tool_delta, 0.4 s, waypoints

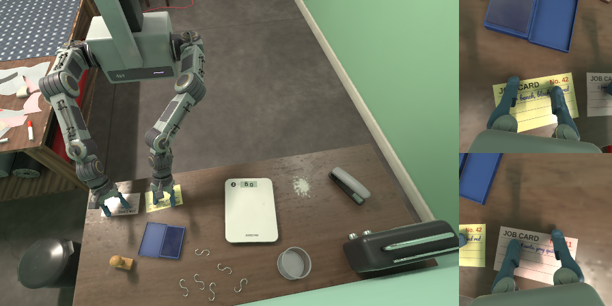R -417 819 247, 23 85 -47, -89 0 -45, 50. L -250 822 274, -7 85 -52, -99 0 14, 50. Base. Camera 838, -1 86 50, 100 1 0

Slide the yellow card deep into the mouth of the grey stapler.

R497500512500501500500 L496500508500500500499 B500500500
